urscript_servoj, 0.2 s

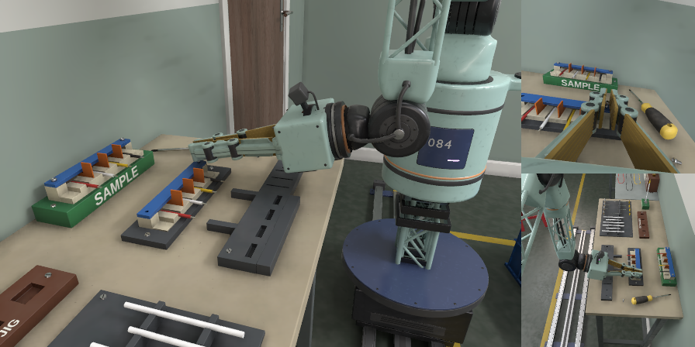R joints 16 54 126 -105 76 0, 598 -489 64, -2 -97 -24, -100 1 1, 8. Torso joints 66. Base. Camera 1170 -202 336, -85 -27 -46, -29 96 -2
servoj([0.2747, 0.9482, 2.1994, -1.8296, 1.3265, -0.0052])
rq_move(244)
set_torso([0.066])
set_base([0.000, 0.000, 0.0000])

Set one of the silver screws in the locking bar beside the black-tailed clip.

servoj([0.2748, 0.9531, 2.1981, -1.8307, 1.3270, -0.0009])
rq_move(247)
